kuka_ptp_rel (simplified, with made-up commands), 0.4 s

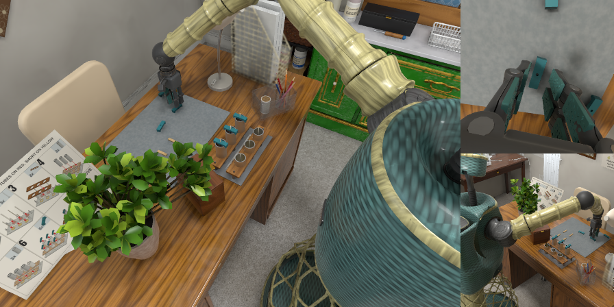R joints 115 37 22 76 -48 -50 -62, 850 -476 64, -1 0 -100, 95 -30 -1, 30. Torso joints 647. Base. Camera 296 335 942, 21 -56 -80, -95 -32 -3

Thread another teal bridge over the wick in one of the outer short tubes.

PTP_REL {A1 -0.30, A2 -0.04, A3 0.00, A4 -0.10, A5 0.02, A6 0.23, A7 -0.04}
